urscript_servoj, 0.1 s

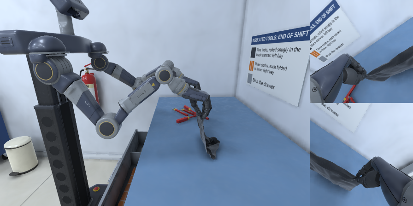R joints 0 44 -9 83 1 -75 11, 662 -136 1023, 25 7 -97, 97 -1 25, 0, tips 15 39 125, 23 51 126, 3 48 125, -13 47 122, -28 49 109. L joints 23 58 -54 82 21 -71 38, 663 109 1022, 24 -7 -97, -97 0 -24, 0, tips 13 -41 124, 23 -49 125, 3 -51 126, -12 -47 122, -28 -49 109. Torso joints 612. Base. Camera 535 -805 1282, -11 95 -30, 99 10 -4
servoj([-0.0085, 0.7613, -0.1495, 1.4553, 0.0238, -1.3126, 0.1972]) # right
rq_move(255) # right
set_thumb([0.015, 0.039, 0.125]) # right
set_index([0.023, 0.051, 0.126]) # right
set_middle([0.003, 0.048, 0.125]) # right
set_ring([-0.013, 0.047, 0.122]) # right
set_little([-0.028, 0.049, 0.109]) # right
servoj([0.3955, 1.0041, -0.9486, 1.4275, 0.3610, -1.2374, 0.6709]) # left
rq_move(255) # left
set_thumb([0.013, -0.041, 0.124]) # left
set_index([0.023, -0.049, 0.125]) # left
set_middle([0.003, -0.051, 0.126]) # left
set_ring([-0.012, -0.047, 0.122]) # left
set_little([-0.028, -0.049, 0.109]) # left
set_torso([0.612])
set_base([0.000, 0.000, 0.0000])

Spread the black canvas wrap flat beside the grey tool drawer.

servoj([-0.0088, 0.7658, -0.1493, 1.4509, 0.0236, -1.3092, 0.1972]) # right
set_thumb([0.017, 0.062, 0.116]) # right
set_index([0.020, 0.037, 0.120]) # right
set_middle([0.004, 0.043, 0.122]) # right
set_little([-0.028, 0.050, 0.109]) # right
servoj([0.3943, 1.0069, -0.9469, 1.4254, 0.3606, -1.2350, 0.6703]) # left
set_thumb([0.017, -0.062, 0.115]) # left
set_index([0.020, -0.038, 0.120]) # left
set_middle([0.004, -0.045, 0.123]) # left
set_base([0.000, 0.000, -0.0001])
